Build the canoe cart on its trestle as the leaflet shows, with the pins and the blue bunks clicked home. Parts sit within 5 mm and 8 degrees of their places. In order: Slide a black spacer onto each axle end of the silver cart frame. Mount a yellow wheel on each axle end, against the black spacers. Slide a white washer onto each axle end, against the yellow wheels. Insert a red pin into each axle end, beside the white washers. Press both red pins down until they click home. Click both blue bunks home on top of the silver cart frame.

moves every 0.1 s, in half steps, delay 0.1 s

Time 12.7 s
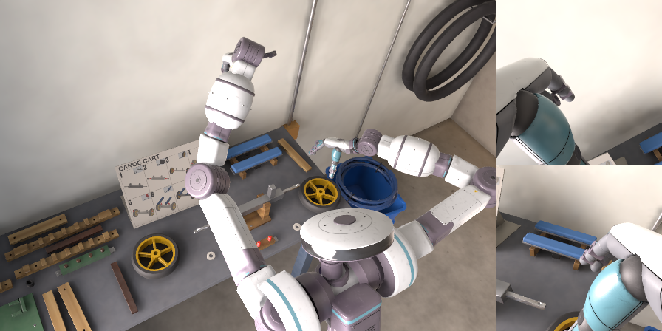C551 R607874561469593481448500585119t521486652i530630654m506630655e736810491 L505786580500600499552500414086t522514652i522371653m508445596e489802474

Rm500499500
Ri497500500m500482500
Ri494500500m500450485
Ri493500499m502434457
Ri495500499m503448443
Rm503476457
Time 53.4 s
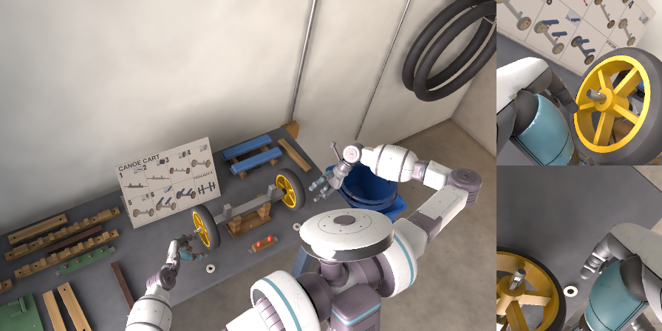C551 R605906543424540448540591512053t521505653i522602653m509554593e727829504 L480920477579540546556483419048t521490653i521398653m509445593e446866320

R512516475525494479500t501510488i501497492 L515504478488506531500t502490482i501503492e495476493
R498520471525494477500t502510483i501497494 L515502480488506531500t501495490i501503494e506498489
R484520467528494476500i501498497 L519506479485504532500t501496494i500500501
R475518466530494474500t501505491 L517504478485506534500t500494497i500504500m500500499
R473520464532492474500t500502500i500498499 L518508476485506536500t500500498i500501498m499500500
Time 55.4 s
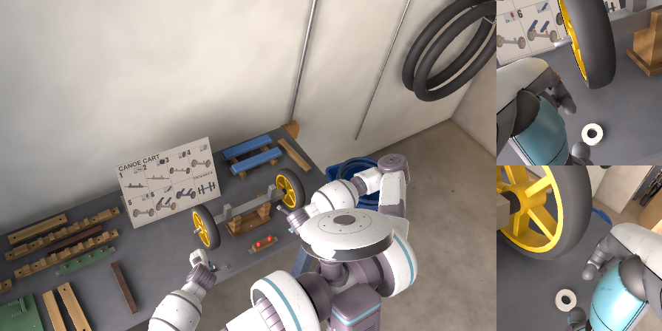C551 R588926515489599511569500572027t524525633i525591635m509554593e674851536 L491927458526595516552500415028t524475633i525409635m508445593e446865320

R505524511 L500526512
R508548517 L501550522
R506560517e507516495 L505560523
R500550512e498512500 L508548517
R499536508 L507536509502500500500
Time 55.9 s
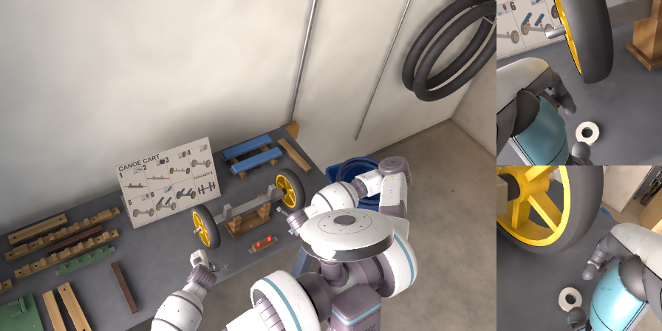C551 R589934518489599510569500572027t524525633i525591635m509554593e675853535 L491935461526595516552500415028t524475633i525409635m508445593e449874322

R500524502 L505524505
R498512500 L502512500
L502506500
hold
hold
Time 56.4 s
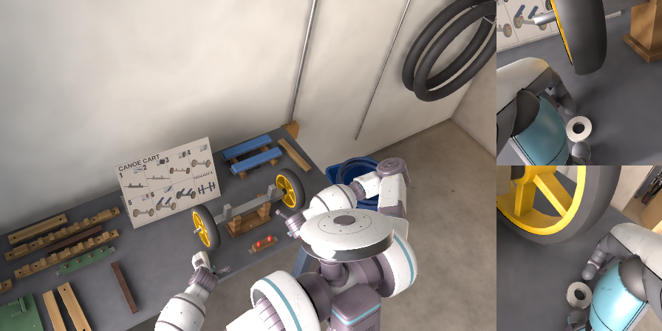C551 R589940519489599511569500572027t524525633i525591635m509554593e674855535 L493940463526595517552500415028t524475633i525409635m508445593e451879323

Li500499500
hold
R500502500t500502500i500498500 L502502500t500498500i500501500
Rt500505500i500494500 Lt500495500i500505500
Rt500508500i501491500 Lt500492500i501509500
Rt500510500i501490500 L500504500t500490500i501511500
Rt500509500i501490500 Lt500491500i501511500
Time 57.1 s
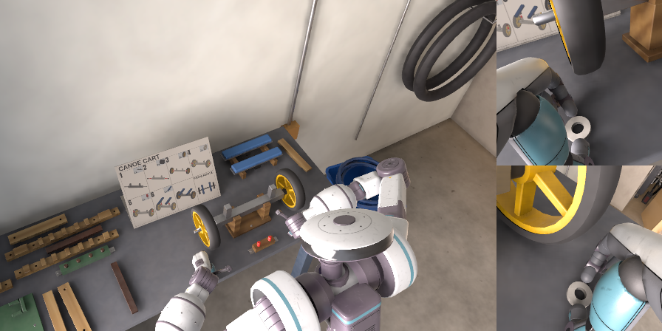C551 R589940519489599511569500572017t524531633i525584635m509554593e674855535 L493940463526595516552500415019t524469633i525415635m508445593e451879323

Rt500502500i500499499 Lt500493500i501510500
Rt500497499i500497498m500500499 Lt500504500i500501499
Rt501500497i501494496m500499496 L500504500t500501498i501504497m500500497
Rt501499499i501496499 L500504500t500497497i501505496m500501496
Rt500503499i500497500m500500496 Lt500499499i500502499
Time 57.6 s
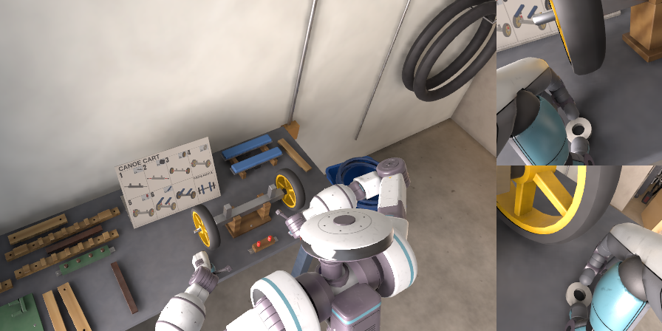C551 R589940519489599510569500572015t525531633i526580634m509554590e674855535 L493940463526595516552500415016t524469633i526420635m508445591e451879323

R500502500t500504499i501496500m500500496 Lt500497499i501504499m500500496
Rt500505499i501495499 Lt500497499i501505499m500500496
Ri501494498m500500497 Lt500496499i501506499m500500496
L500504502i501507498m500500496
Rt500505497i501493497m500501497 Lt500496498
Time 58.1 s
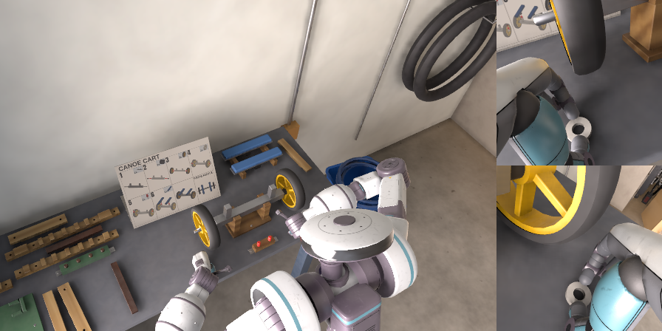C551 R589940519489599511569500572014t525533634i526580635m509554585e674855535 L493940463526595517552500415014t525467633i526419635m508446585e451879323

Lt500495497i501508497m500499497
Rt500506497i501491497m500501497 L500504500
Lt499494498i501509497m500499497
Rt500507497m500501497
R500500502 L500502500
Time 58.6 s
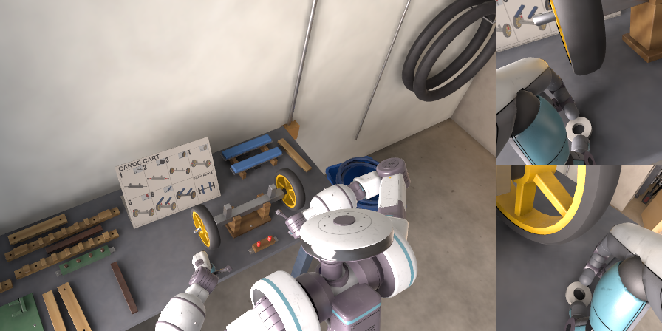C551 R588940519489599511569500572014t525533634i526580635m509555581e674855535 L493940463526595517552501415015t526467633i526419635m508445580e451879323

R500488502 L498492500
R504476503498502502500 L496478499499500496500
R521466505489504508500 L488466498502496486500t499495497i501508497m500500499
R542464506481506518500 L480464499508494475500t500498498i501505498
R555466512476508525500e628440452 L474464498511492467500
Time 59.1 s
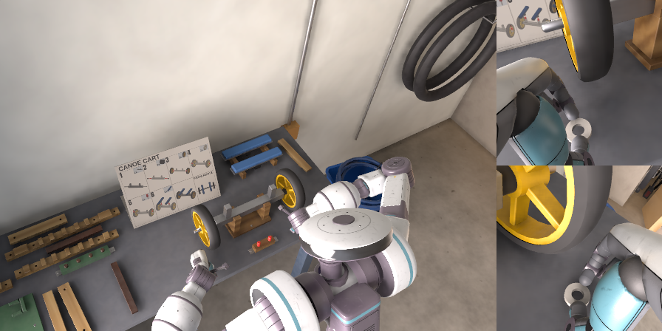C551 R591935519485599506570506571014t525533634i526580636m509556579e679853534 L491936463532593518554498416015t525467634i526420636m508444579e450876322

R557468514472510526500 L470468496511490465500
R554470520470510528500 L468470497511490463500
R547474525470510528500 L466476499510490461500t499498498
R542476530472510528500 L465478503512490461500
R535478535472510528500 L469482504512490461500
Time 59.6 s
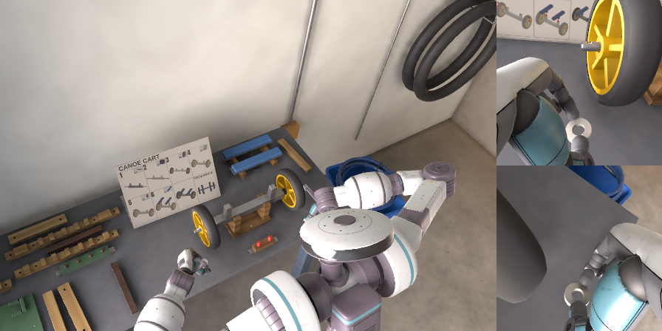C551 R603927523462591485571539559014t525533634i526580636m509556579e711838518 L485927463558576530558487420015t525467633i526420636m509444579e445857316

R531478539472510526500 L471484506511490463500
R527480540472510526500 L471484508509490463500m500500501
R521484539474510525500 L473490508509490467500
R515488536479508521500 L474492510508490471500
R511490534479508521500 L478496511508492471500e513534492
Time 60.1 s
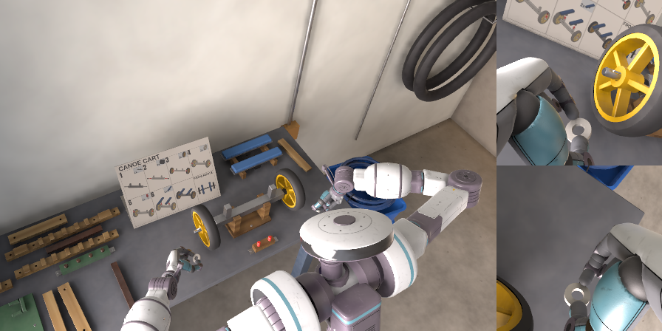C551 R609921532441575469563567540014t525533634i526580636m509556579e728830504 L478922465575552541559476423015t524467633i526419636m508444580e442847316

R511488538477508523500 L478498515509492467500e527568484
R510488544474510527500 L475498517511490463500e541594480
R505488547472510526500 L475496521512488461500e551608483
R501490549472510526500 L477498523512490461500e556614492
R495492548472510528500 L480504525512490461500e554610502
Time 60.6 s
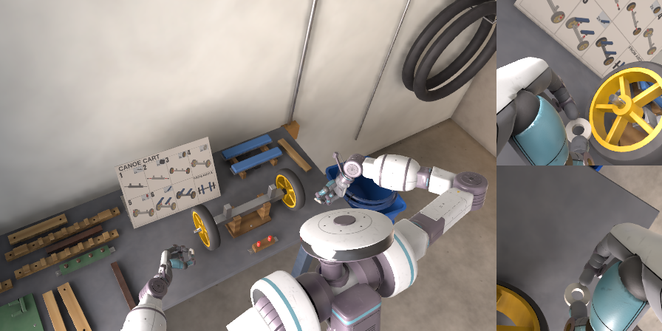C551 R610917542424552460549585518014t525533634i526580636m509556579e731828500 L472920470582524552557465426015t524467633i526419636m508444580e449864313

R489494549472510528500 L479504531511490463500m500500499e551602511
R479492549472510528500 L485502534511488463500t500497498i501506497e549594521
R471496544472510526500 L491502537511488463500t500496498i501507497e549588525
R461498533472510526500 L500502540511490463500t500495498i501508497e546580529
R454500522474510525500 L508502540511490467500t500494497i501509496e542570530
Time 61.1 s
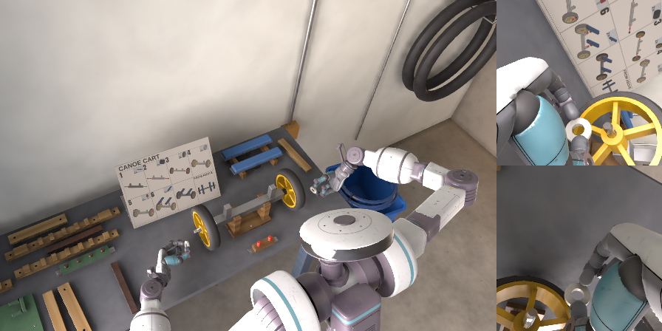C551 R605915554412521458527596492014t525533634i526580636m509556579e726832506 L468919478580491560550454426015t525467634i526420636m509444579e462890316

R456498514481508520500 L514498532508492473500
R465500507486506514500 L513496522505494480500t500496497i501507497
R481498503 L508496511t500499498i501505498
R494500499 L504498503501498496500
Lm500500501
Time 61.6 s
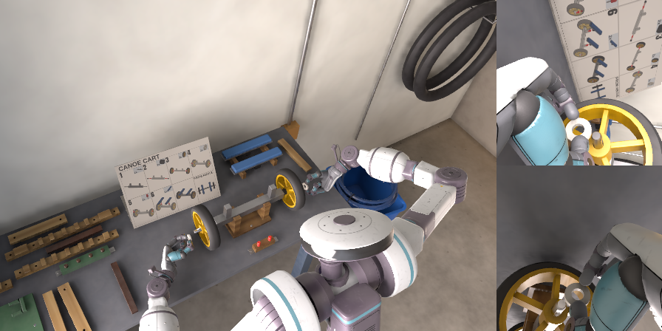C551 R596913557408504461514597478014t525533634i526580636m509556579e719836511 L470918485573474563545450426015t525467633i526420636m509444579e470902322

hold
R500500500500502500500
R497498504500508498500
R493496507503516494500 L502498502
R489492507505520493500 L501484506502494498500
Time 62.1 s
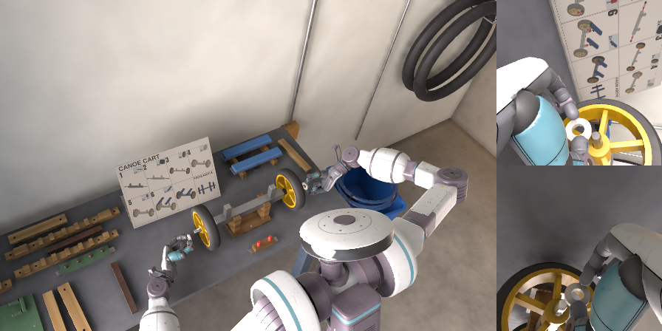C551 R595913557407505465514596477014t525533634i526580636m509556579e720836511 L470918485573473563545449426015t525467633i526420636m508444580e470902322

R486492502505520493500 L503474510502490498500
R484494500503516494500 L507478511502492498500
R484496498503512496500 L510486512
R482500495 L514496512500498498500
R485500494 L515498510
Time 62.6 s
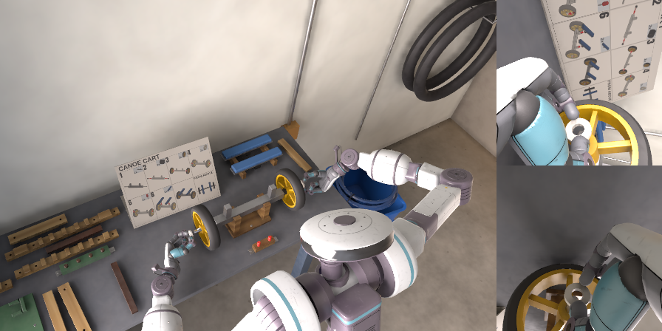C551 R591912558403511479516596479014t525533634i526580636m509556579e723834509 L472913487570472566548450428015t525467633i526420636m508444580e470902322

R483500492 L517500508
R485500492 L515498510
R487500490 L515500510
R489500492 L515500508
R493500495
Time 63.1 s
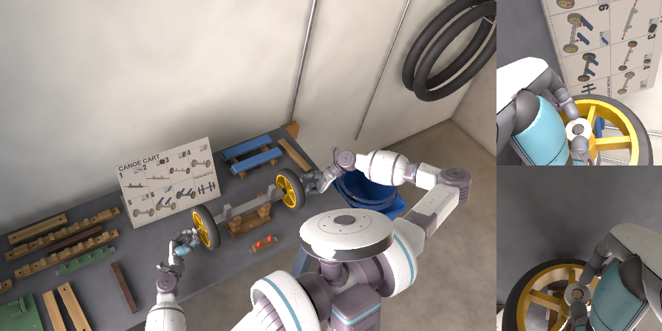C551 R588912556403511479516596479014t525533634i526580636m509556579e722835510 L476913490569471566548450428015t525468633i526420636m508444580e470903323

hold
hold
R498500500 L502502500
R489500492e495496505 L511502508
R478500487500500498500e490494511 L520500513
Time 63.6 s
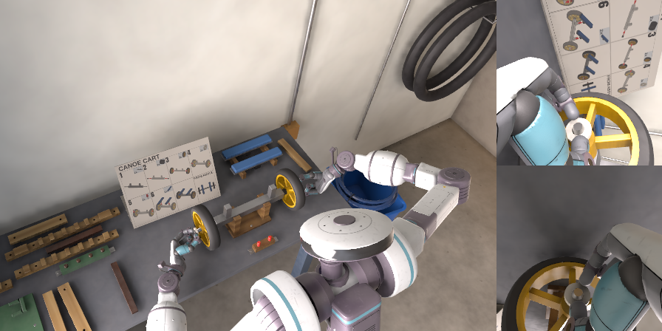C551 R587912556403511479516596479014t525533634i526580636m509556579e721835510 L477913491569471566548450428015t525468633i526420636m508444580e470903324

R476500486 L522500515t499498499
R481500489 L517500510
R491500495
R496500497 L504500503
hold
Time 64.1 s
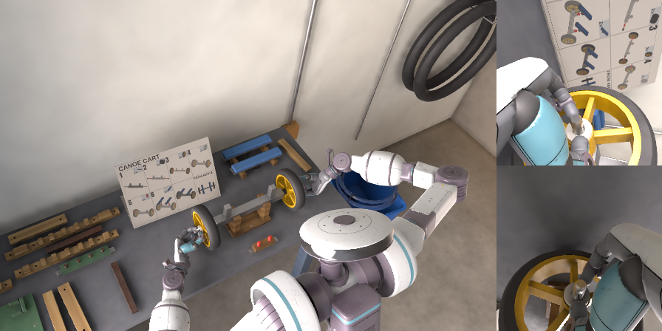C551 R582912553403512479516596479014t525533634i526580636m509556579e720834512 L481913493569471566548450428015t525467633i526420636m508444580e469904326

hold
Rt499505497i501493497m500500499 L502500500i501504498
Rt500502499i501498499m500500499 Lt500499500i500501500
Rt500499500i500501500m500500501 Lt500501500i500499500
Rm500500501
Rt500498500 Lt500502500i500499500
Rt500498500i499502500 Lt500502500i500498500
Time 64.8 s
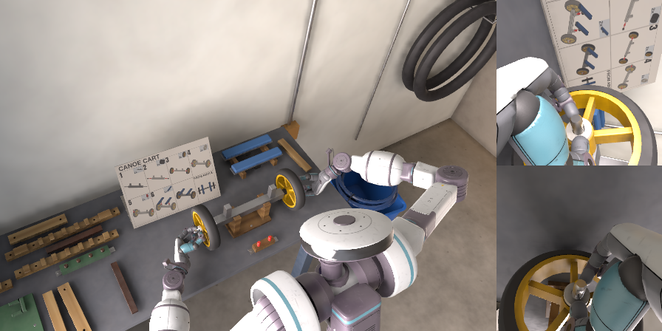C551 R582912553403512479516596479015t524533633i526581636m509556580e720834512 L481913493569471566548450428016t525468633i526419636m508444580e469904326

Rt500496500i499504500 Lt500504500i499497500
Rt500494500i499508500m500499504 Lt500506500i499492500m500501505
Rm500498508 Lt500504500m500500507
R500500500t500498500i500505499m500498509 Lt499501500m500500507
Ri500502499m500500507 Lm500500507
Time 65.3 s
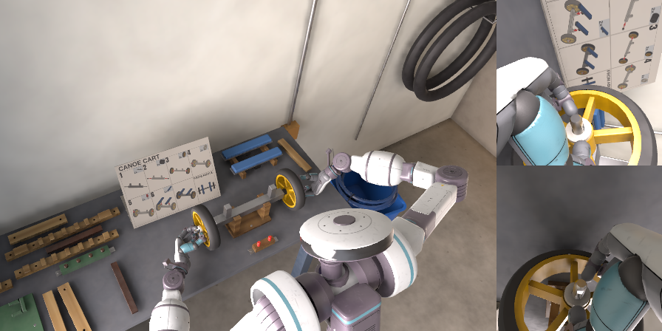C551 R582912553403512479516596479024t524526633i525588636m509555584e719834512 L481913493569471566548450428025t525474633i525412636m508445584e469904326

Rt500501500m500501505 Lm500501506
R502500500 L496500497
R511500508m500500502 L481500489500500502500m500500502
R522500515502500500500 L463500477
R533500521504496501500 L454494471499502506500m500500501
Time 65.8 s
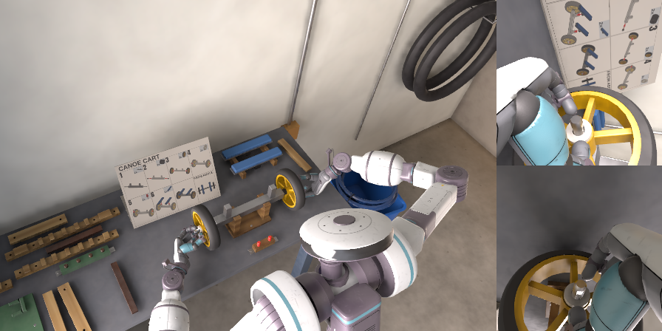C551 R583912553403512479516596479025t524527633i525590635m509555592e720834511 L480913492569472566548450428025t524474633i525410636m508446592e469903325

R539500524508494501500 L456490469499504510500e484474482
R535498521510494501500 L472492482501504508500e485478490
R528500516508494501500 L489498494e494492497
R515498508 Le502502502
R506502503
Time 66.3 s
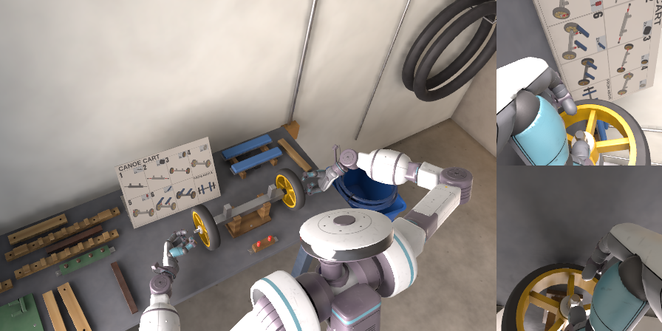C551 R591912558404512475516598486025t524527633i525590635m509554592e722833509 L471912487572476565549452427025t524474633i525410636m508446593e467899321

L500498500
hold
hold
Lt501502505i499496506
Lt501512515i497484516
Lt502528519i497470517
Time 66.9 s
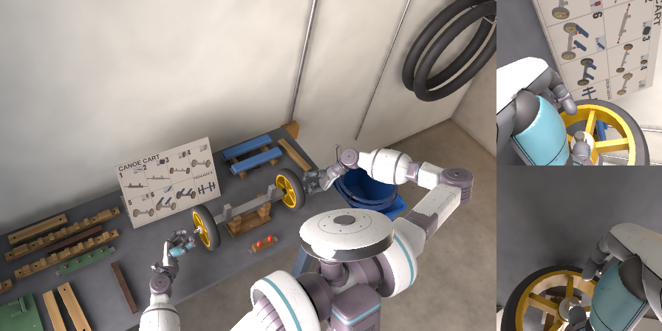C551 R592912559404512475516598486025t524527633i525590635m509554592e723833509 L471912487572475565549452427028t524475637i524407640m508446593e467899321

Lt500533513i498471510
Lt498525504i500479501
Lt496512499
Lt497506499
hold
hold
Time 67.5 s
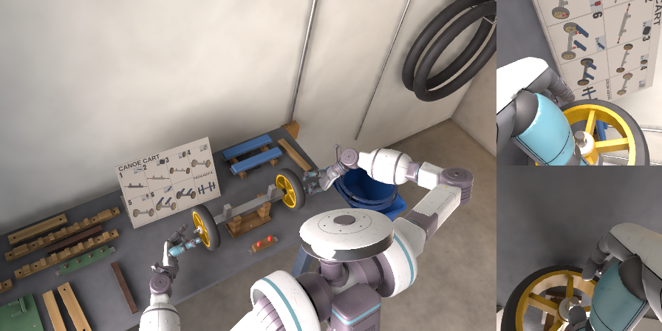C551 R592912559404512475516598486025t524527633i525590635m509554592e723833509 L471912487572475565549452427083t522512652i522372653m508446593e467899322

Rt500500501i500501502
Rt500495509i498508511
Rt500481518i497522518
Rt500468517i497528515
Rt498468509i499528505
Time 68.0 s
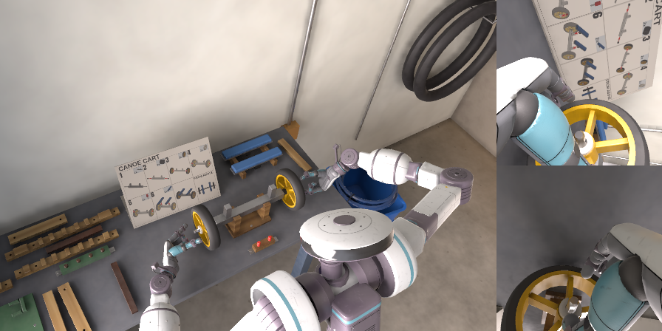C551 R592912559404512475516598486046t524514648i522607651m509554592e723833509 L471912487572475565549452427085t522514652i522372653m508446593e467899321

hold
Rt498492499
Rt499496499
Ri500501500
hold
hold
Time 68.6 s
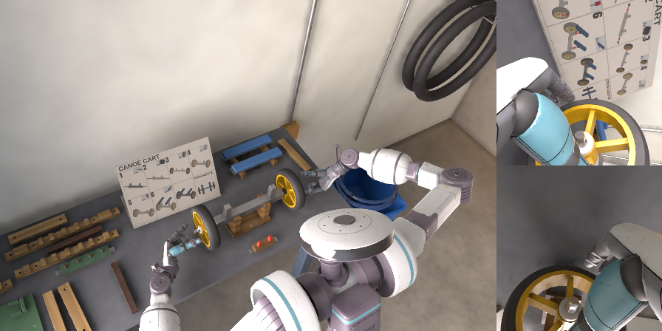C551 R592912559404512475516598486085t522486652i521630653m509554592e723833509 L471912487572475565549452427085t522514652i522372653m508446593e467899322

hold
R502490484510494501500t500503501i500497501 L501472490499504508500t500495502i500503501
R509480469518488505500t500506501i500494502 L501442480498506516500t500491502i500507502
R520466458525482506500t500509501i500491502 L503410468499510524500t500489501i500510501
R530460458527478506500t500510500i500490501 L507398463498514528500t500489500i500511500
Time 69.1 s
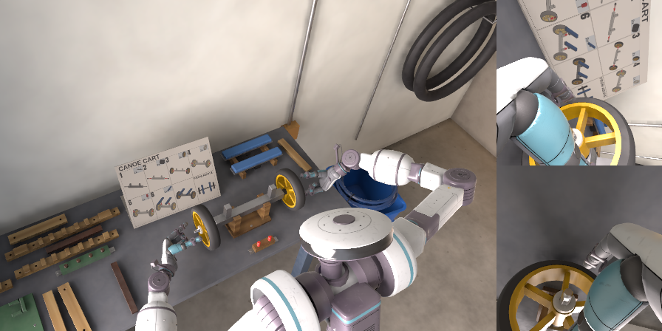C551 R593909555405513470515599495078t522491653i521625654m509554592e725832507 L472905484575481563550455426075t522507654i522377655m508446593e463893319

R534454462531476507500t499510500i500490500 L511388465497516532500t500490499i500510499
R531458464531476507500t499510500i500490500 L518390470497516536500t499490500i499509500
R527462466531476507500t500511500i500490500 L533398479497518536500t499490500i499509500e443356490
R523462465529478506500t500511500i500489500 L549410485499518534500t500489500i500510500e451364503
R521466469527480506500t500511500i500490500 L559434496499516532500t500489500i500511500e464402515
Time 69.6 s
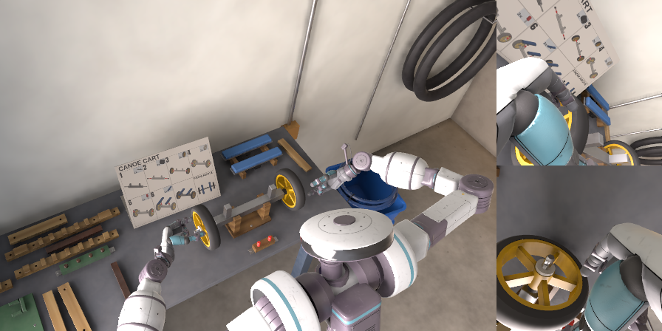C551 R601899544412519456508597525053t521507653i522608655m509554592e734827496 L477878476585507552551469420051t521491653i521394655m508446593e447859313

R516470470525480506500t500511500i500490500 L566460505498514530500t500490500i500511500e475448523
R512472471523480505500t500510500i500490500 L569474514498514528500t500491500i500511500e484500530
R506474471523482505500t500509500i500489500 L570490518498514528500t500491500i501511500e493548535
R505476466525482506500t500509500i501489500 L574504523498514528500t501491500i501506500e502590545
R499476462527480506500t500509500i501494500 L577516525499514532500t500491500i500505500e506604559
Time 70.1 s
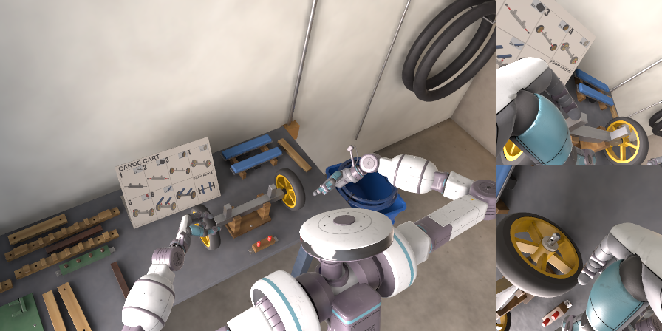C551 R605892536420526446497588547029t521523653i522591655m509554592e740823487 L495871478586531540547480414027t521476653i522411655m508446593e441848319

R494478457529478506500t500503500 L583528526499516534500t500497500i500504500
R484484455529478506500t501501499i501494499 L583544524497516536500t500497500
R478488458531476507500t500499500i500498500 L582552522497516538500t500498499i500504499m500500499
R471494460531476507500t500503500i500498500 L576570517497516538500t500499500i500501500m500499500
R467498461531478507500t500503500i500498500 L571582512499518536500t500498500i500502500m500499500
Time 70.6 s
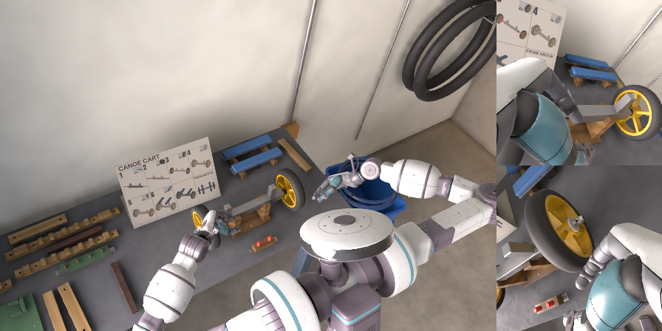C551 R602888524430538440481572567021t521528653i523584655m509554592e743821482 L516882484577557528539492408017t521469653i523416654m509446592e442873337

R463502460531478507500t500500501i499500500 L562592505497516534500t501494499i501506499m500500498
R461506462531476507500t500502500i500501500 L555596498497514532500t500499500i500499500m500501500
R459508464529476506500i500501500 L545598494499510524500t500502500i500498500m500500501
R458510468529478506500 L539594495500506514500
R458512468531478509500 L531578498499502506500
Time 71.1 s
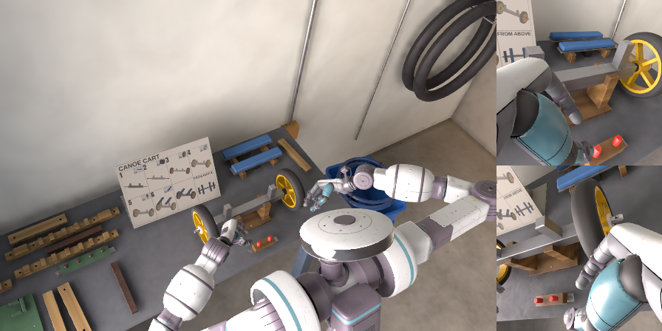C551 R593889515440551439463550578017t522531653i523584655m509554592e741822485 L530908484563576518529499404016t522467653i523416654m509446593e449890348

R456516467531478509500 L524556501
R454520469531478507500 L514532504
R454524471531478507500
R453528473531476507500
R453534475531476507500
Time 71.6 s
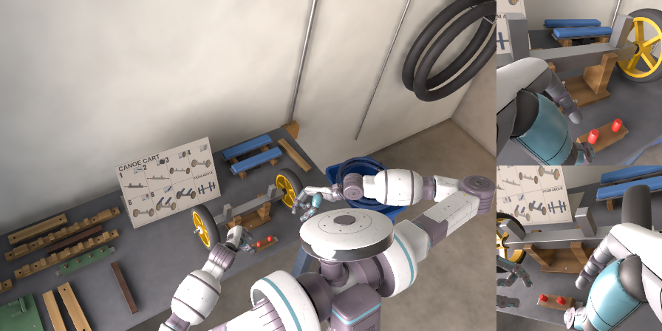C551 R581895507449565444444524579017t522532653i523584655m509554592e735826494 L534918484562577518528500404018t522469653i523416654m509445593e455898348

R452542479531478507500 L500500498
R454552483529480506500e457532548
R455564491525482506500e452530552 L500500500
R458570498518486505500e451538547
R466566499510494501500e458538536
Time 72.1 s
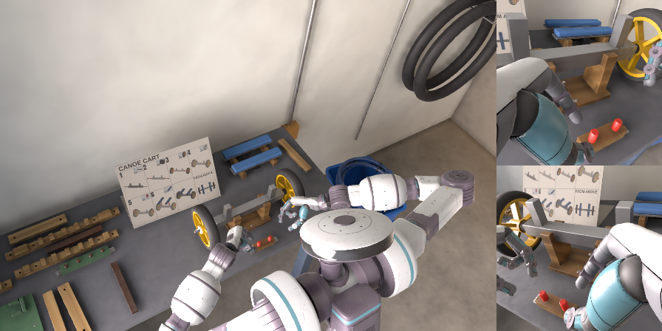C551 R570909503455576452429502570017t522532653i523584655m509554592e724834507 L534918484561577518529500404018t522469653i523416654m509445593e455898348

R474554498e468538524
R484528500
hold
hold
R502500500
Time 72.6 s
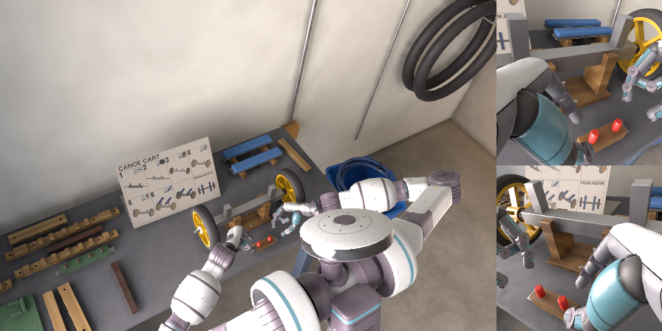C551 R565918503456577454428500569017t522532653i523584655m509554592e717841513 L534918484562577518528500404018t522469653i523416654m509445593e455898348

hold
hold
R482518495 L510518516
R467536491498498500500 L522538527
R462546486 L528546528500502500500
R469538488t500501500i500499500 L527538520t500499500e521530521
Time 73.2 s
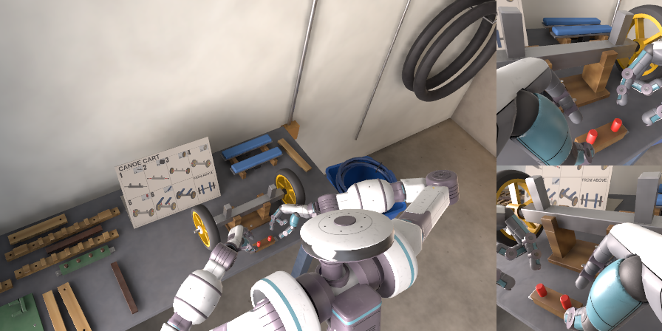C551 R562922502456577453427500569017t522532653i523584655m509554592e714845515 L536922486562577518528500404018t522469653i523416654m509445593e457901351

R482528483t500504500i501495500 L523528511500500502500t500495500i500503500e516520512
R490518486i500495500 L518518505e513516506
Rt499504500i500495500 L508508501
R498506498t499504500i500495500 Lt500497500i500503500
Ri501495500 Lt499497500i500503500
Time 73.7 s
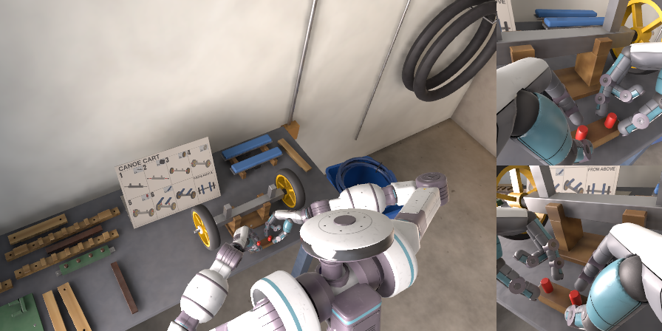C551 R557928499456576453427501569011t522536653i523579655m509554592e709852517 L541928489561577517528499404012t522464653i523419654m509445593e461907354

Rt500504500i500495500 Li500503500
Rt500504500i500495500 Lt500497500i501503500
Rt500504500i500495500 Lt500497500i500503500
Rt500504500 Lt500497500i500503500
Rt501504499i501495498 Lt500497500i500503500
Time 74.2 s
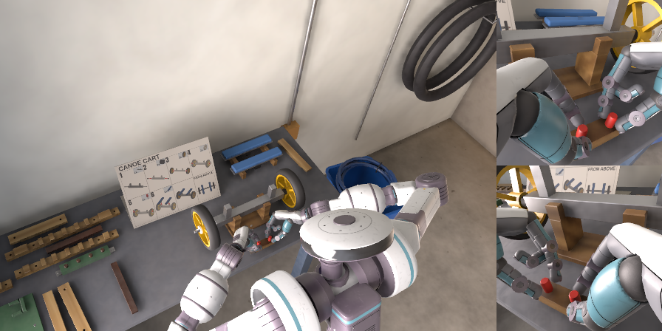C551 R557928499456576453427500569002t521541653i524573655m509554592e709852517 L541928489561577517528500404005t521460653i524423654m509445593e461907354

R500500500t501509497i502490496m500500496 Lt500496500i500503500
Rt501513496i502486495 Lt500499500i500501500
Rm500500496 Lt500497499i500504499m500500499
Rt501514496i502487496m500500496 Lt501492497i502509497m500501496
Rt502514496m500500496 Lt501487496i502513496
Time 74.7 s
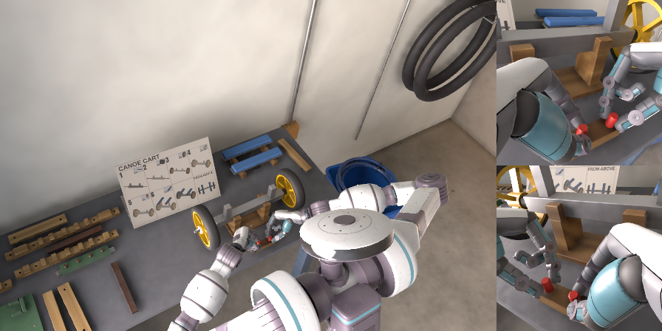C551 R557928499456576453427501569001t521542653i524571655m509554589e709852517 L541928489561577517528500404002t521458653i524425655m509445593e461907354

Rm500500496 Lm500500496
Lm500500496
Rm500500496 Lm500500496
Lm500500496
R500498500m500500496 L500498500t502488496m500500496
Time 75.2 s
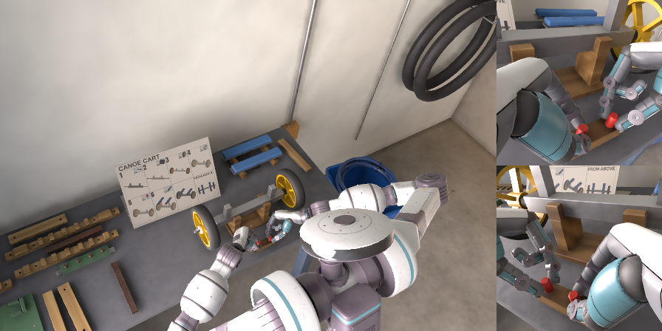C551 R557928499456576453427500569000t521542653i524571655m509555583e709852517 L541928489561577517528500404000t521456653i524427654m509446586e461907354

R500488500 L500488500
R500474498m500501498 L500474500m500500496
R500454500 L498454500
R502436502 L496434499
R512418516500500498500 L480416501m500499498
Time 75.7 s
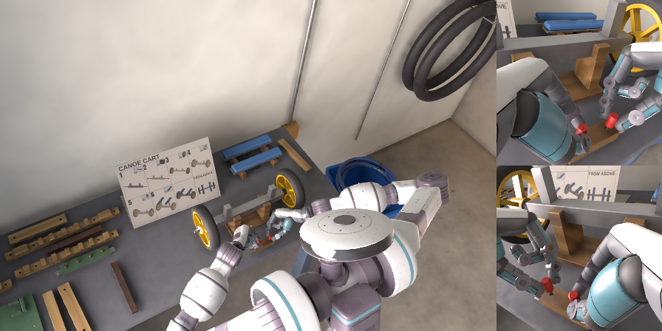C551 R557923499456576453427501569001t521542653i524571655m509555579e710850517 L541923490561577518528500404000t521456652i524427654m509445580e460906355

R524408530e532432488 L459406502
R536406546 L439406503
R542412557 L429412504500500498500
R547418563 L421416501
R549420568 L415420498
